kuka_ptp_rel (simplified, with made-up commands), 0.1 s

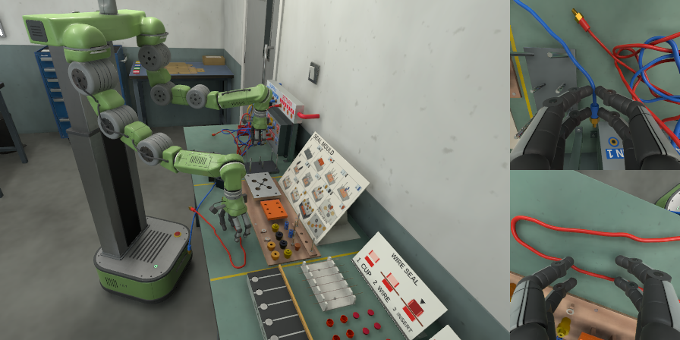R joints 11 27 28 45 36 -116 -114, 635 -311 23, 8 -6 -100, -78 61 -10, 60, tips 18 -38 147, 18 38 147, -18 38 147, -18 -38 147. L joints 5 9 69 26 49 -136 -15, 576 249 102, -4 4 -100, -50 87 5, 2, tips 19 7 147, 18 -11 148, -18 -11 146, -18 11 146. Torso joints 688. Base. Camera 849 -1052 756, -18 83 -52, 97 24 6

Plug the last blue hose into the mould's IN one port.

R: GRIP(60.3)
L: GRIP(0.4)
